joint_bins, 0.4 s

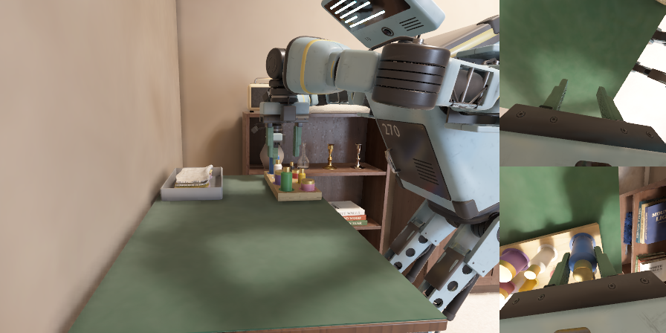R joints 125 74 -112 113 87 -76 39, 433 -397 84, 0 1 -100, 0 -100 -1, 43. L joints 119 35 -82 102 -86 98 -17, 498 153 212, 0 -1 -100, -99 -10 0, 55. Torso joints 406. Base. Camera 643 916 338, -8 -98 -21, -100 8 0

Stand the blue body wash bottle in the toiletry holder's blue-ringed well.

124 127 127 127 125 133 129 93 128 128 128 128 128 128 128 128 128 128 128 128
